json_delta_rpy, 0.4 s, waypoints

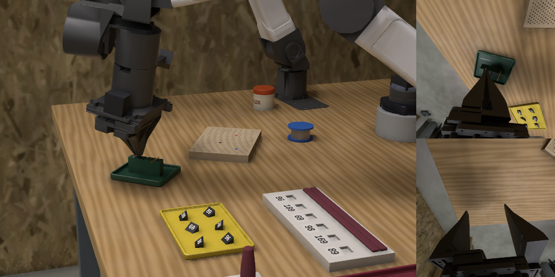R 397 -295 115, -1 2 -100, -2 100 2, 75. L 483 9 41, 10 -16 -98, -69 70 -19, 1. Camera 754 938 373, -36 -88 -31, -93 38 0

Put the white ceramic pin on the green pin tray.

{"right": {"position": {"x": 0.0, "y": 0.1, "z": 0.0}}, "left": {"position": {"x": 2.6, "y": -2.2, "z": 0.0}, "rotation": {"roll": -0.4, "pitch": -0.6, "yaw": -0.1}, "grip": 0.00}}
